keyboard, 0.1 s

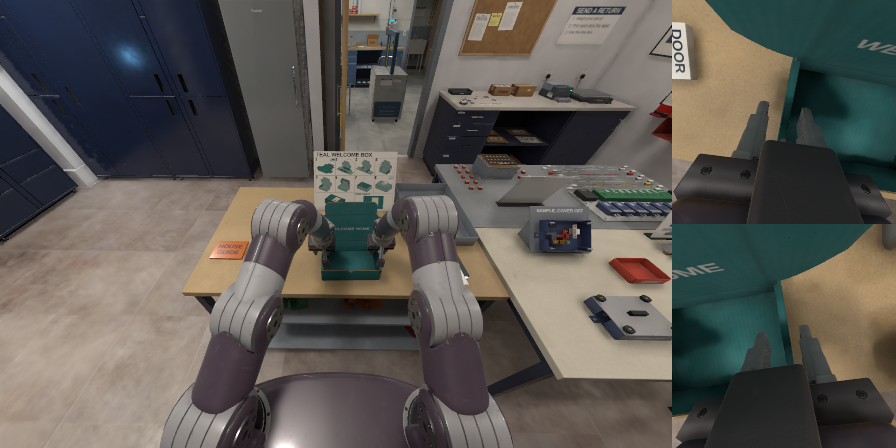R 165 695 568, 5 93 35, 100 -6 2, 37. L -56 695 564, -6 93 36, 100 6 2, 36. Base. Camera 1643, 0 69 72, 100 0 0

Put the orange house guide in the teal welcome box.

R> a2 r7 s1 k1 L> r6 s1 k2
